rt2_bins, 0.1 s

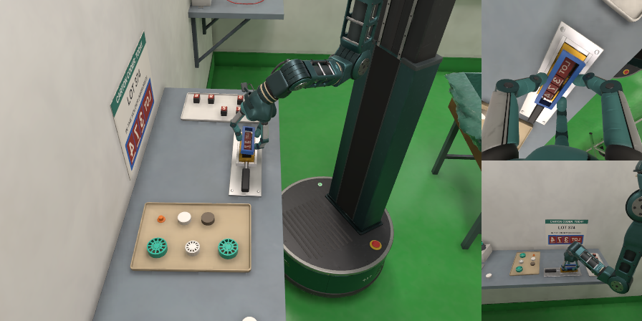R 418 9 56, 13 -7 -99, -85 51 -15, 45, tips 0 -35 153, 25 14 151, -25 15 151. Base. Camera 886 803 857, -34 -63 -70, -88 48 0

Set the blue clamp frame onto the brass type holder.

0 128 129 127 126 125 130 202 128 128 128 128 128 128 128 128 128 128 128 128
